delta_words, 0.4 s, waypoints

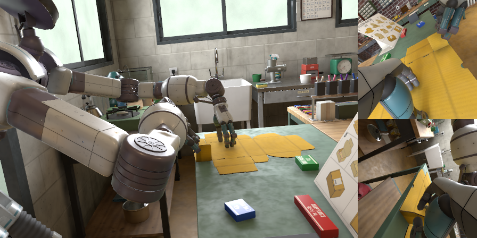R 44 407 1184, 61 79 2, -2 -1 100, 8, tips 24 38 133, 26 79 136, 8 54 92. L 164 437 1358, 1 100 0, -28 0 96, 67, tips 21 -14 153, 30 -102 154, 6 -101 154. Base. Camera 1280, -2 23 97, 100 9 0

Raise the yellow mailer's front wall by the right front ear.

R right 4 down 4 away 3 tipaway 0 open 1t500499500i499500500m500500501 L down 26 tipnear 1 close 15t500485499i500506500m500500500 B500500500
